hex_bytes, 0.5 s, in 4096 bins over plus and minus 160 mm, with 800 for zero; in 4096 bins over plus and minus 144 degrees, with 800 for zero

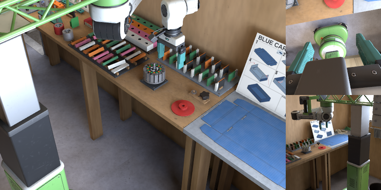R 100 870 1218, 0 100 -1, 70 0 -72, 94. Base. Camera 1161, -1 65 76, 100 1 0

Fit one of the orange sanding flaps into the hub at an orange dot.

B112E3A7C800800800000800800800
